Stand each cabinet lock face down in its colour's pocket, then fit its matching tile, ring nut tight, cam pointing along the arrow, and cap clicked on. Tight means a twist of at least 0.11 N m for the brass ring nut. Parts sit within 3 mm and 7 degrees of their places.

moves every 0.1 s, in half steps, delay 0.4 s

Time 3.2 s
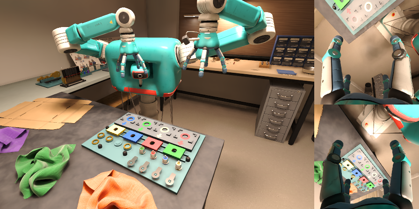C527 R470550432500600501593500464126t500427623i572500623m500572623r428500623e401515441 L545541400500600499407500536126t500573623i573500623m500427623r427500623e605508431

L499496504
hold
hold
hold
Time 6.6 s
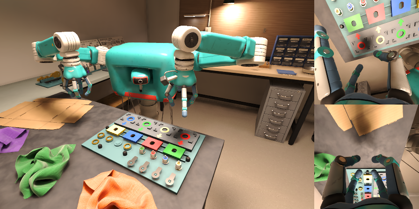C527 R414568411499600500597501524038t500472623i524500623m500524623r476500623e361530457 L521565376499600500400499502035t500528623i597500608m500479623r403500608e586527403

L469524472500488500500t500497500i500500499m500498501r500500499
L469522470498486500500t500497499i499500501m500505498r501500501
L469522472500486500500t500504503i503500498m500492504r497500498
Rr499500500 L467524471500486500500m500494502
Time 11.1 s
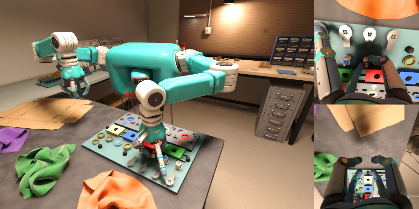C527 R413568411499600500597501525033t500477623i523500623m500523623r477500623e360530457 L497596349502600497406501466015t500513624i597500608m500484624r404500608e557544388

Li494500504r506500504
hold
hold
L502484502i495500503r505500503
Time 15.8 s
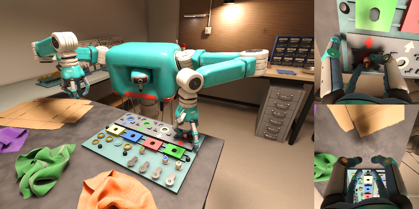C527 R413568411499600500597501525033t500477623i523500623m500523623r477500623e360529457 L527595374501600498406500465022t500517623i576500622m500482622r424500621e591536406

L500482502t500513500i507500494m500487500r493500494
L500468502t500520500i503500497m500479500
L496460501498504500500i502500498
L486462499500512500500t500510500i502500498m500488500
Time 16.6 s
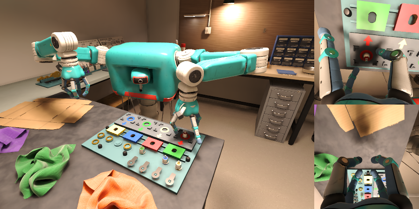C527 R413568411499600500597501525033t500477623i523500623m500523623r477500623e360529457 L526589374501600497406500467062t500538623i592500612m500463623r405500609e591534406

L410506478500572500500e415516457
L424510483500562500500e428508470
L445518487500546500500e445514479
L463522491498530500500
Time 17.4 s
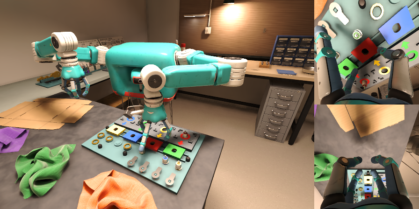C527 R413568411499600500597501525033t500477623i523500623m500523623r477500623e360529457 L498591365502600498411503546067t500540623i596500609m500459623r404500609e565540390

hold
hold
hold
L503500496
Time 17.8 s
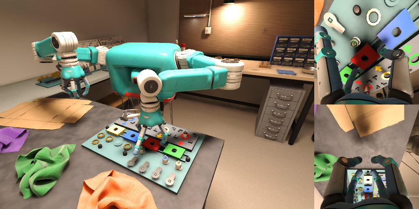C527 R413568411499600500597501525033t500477623i523500623m500523623r477500623e360530457 L495593364501600498414502551067t500540623i596500609m500459623r404500609e562542389

L503502494498498500500
L501504496
L500506500500498500500
L500508500
L502510500
L502508502
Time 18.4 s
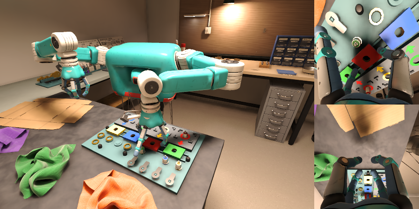C527 R413568411499600500597501525033t500477623i523500623m500523623r477500623e360530457 L496594363502600497413503550067t500540623i596500609m500459623r404500609e562542390

L502504502
hold
hold
Lt500496500m500504500
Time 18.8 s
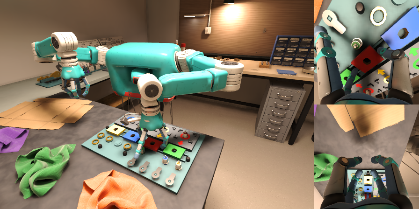C527 R413568411499600500597501525033t500477623i523500623m500523623r477500623e360530457 L496597363502600497413503549067t500540623i596500609m500459623r404500609e562544389

Lt500495500m500505500
Lt500495500
Lt500495500m500505500
Lt500496499m500506499r501500501
Lt500491498i498500502m500514497r504500503
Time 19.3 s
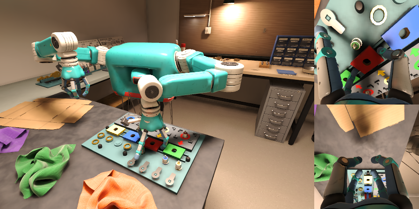C527 R413568411499600500597501525033t500477623i523500623m500523623r477500623e360530457 L496597363502600497413503549065t500539623i596500609m500461623r404500609e562544389

Lt500487496i495500505m500520494r505500504
L500498502i493500506r505500504
Lt500486496i494500505m500520494r505500504
Li495500504m500520495r505500504
Li495500503r506500504
L500494500i496500503r506500504
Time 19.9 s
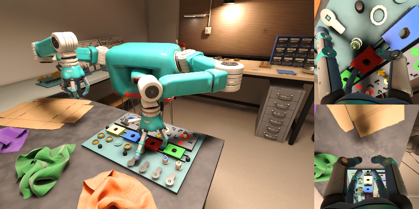C527 R413568411499600500597501525033t500477623i523500623m500523623r477500623e360530457 L496597363502600497413503549059t500536623i593500611m500464623r408500611e562544389

L500484502r506500504
L502470502i496500502r506500503
L507454503i499500501r506500503
L515446507r505500503
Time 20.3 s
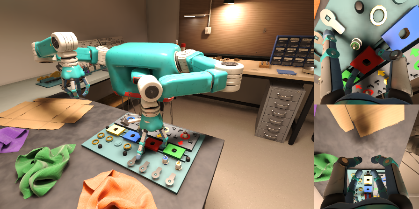C527 R413568411499600500597501525033t500477623i523500623m500523623r477500623e360530457 L496597363502600497413503549058t500536623i586500617m500464623r413500616e562544389

L534462513i498500501r505500502
L555484519500502500500i499500501r504500502
L581496524
L594498529i499500500
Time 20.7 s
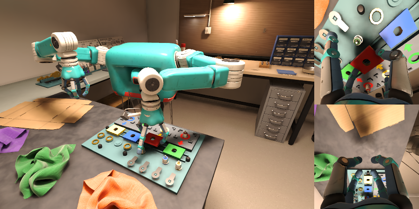C527 R413568411499600500597501525033t500477623i523500623m500523623r477500623e360530457 L497590364501600497413503549058t500536623i584500618m500464623r420500620e563541390

L590498528i501500500
L575498525
L553502519i498500501
L537506511
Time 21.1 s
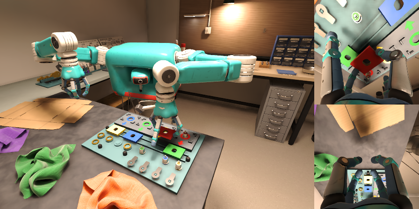C527 R413568411499600500597501525033t500477623i523500623m500523623r477500623e360530457 L511587368501600497413503550058t500536623i583500619m500464623r424500622e574538394

L521510506i498500501
L511514504i498500501
L504510501
L502504500
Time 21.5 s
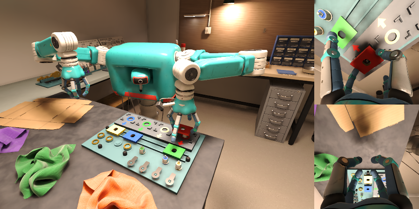C527 R413568411499600500597501525033t500477623i523500623m500523623r477500623e360530457 L525588373501600498413502550058t500536623i582500619m500464623r425500622e589536404

hold
hold
L500498502498500500500
hold
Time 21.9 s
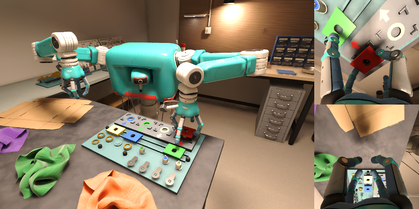C527 R413568411499600500597501525033t500477623i523500623m500523623r477500623e360530457 L527591373501600498414502550058t500536623i580500620m500464623r425500622e591536405

hold
hold
L501500504
L501502506502502500500
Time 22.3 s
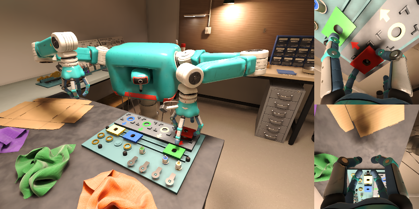C527 R413568411499600500597501525033t500477623i523500623m500523623r477500623e360530457 L527591373502600497414503550058t500536623i580500620m500464623r425500622e591536405

L499504504
L500504502
hold
L502500502
hold
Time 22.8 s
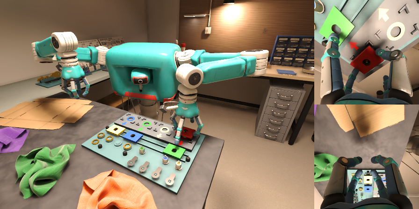C527 R413568411499600500597501525033t500477623i523500623m500523623r477500623e360530457 L527592374502600498414502551058t500536623i580500620m500464623r425500622e591536406

hold
hold
hold
hold
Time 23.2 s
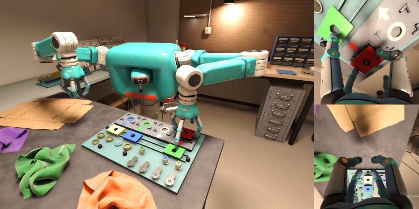C527 R413568411499600500597501525033t500477623i523500623m500523623r477500623e360530457 L527593374502600498414502551058t500536623i580500620m500464623r425500622e591537405

L500502500500498500500
L500508500
L500510502
L502508502
L502504502
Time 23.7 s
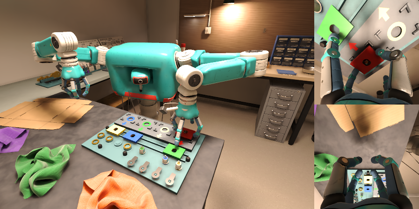C527 R413568411499600500597501525033t500477623i523500623m500523623r477500623e360530457 L527593374502600498414502551058t500536623i580500620m500464623r425500622e591537405

L502502502
hold
Lt500490497i499500500m500515496
Lt500496499m500505499
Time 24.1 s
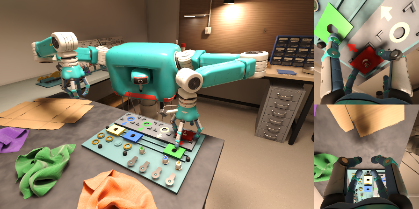C527 R413568411499600500597501525033t500477623i523500623m500523623r477500623e360530457 L527595374502600498414502550058t500536623i580500620m500464623r425500622e591538405

L500496502t500501500i501500500m500499500
Lt500502500i501500500m500498500
Lt500503500m500497500
Lt500504500m500497500
Lt500503500m500497500
Li507500495r491500495
Lt500501500i511500492r486500492
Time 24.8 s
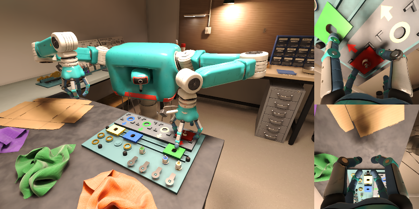C527 R413568411499600500597501525033t500477623i523500623m500523623r477500623e360530457 L527596374502600498414502550062t500537623i580500620m500462623r425500622e591538405

Li512500492r484500490
Li511500492r487500491
L502494500t500496500i508500494m500504500r490500493
L500480500t500488500m500512500
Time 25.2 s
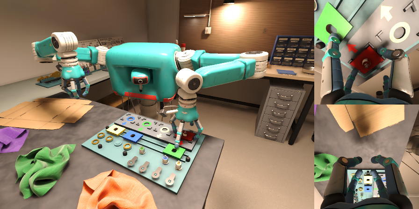C527 R413568411499600500597501525033t500477623i523500623m500523623r477500623e360530457 L527596374502600498414502550068t500541623i580500620m500459623r424500621e591538405

L500466502t500488500e498480502
L498458498t500488500m500512500
L496460491t500488500m500512500
L491474474t500488500m500512500
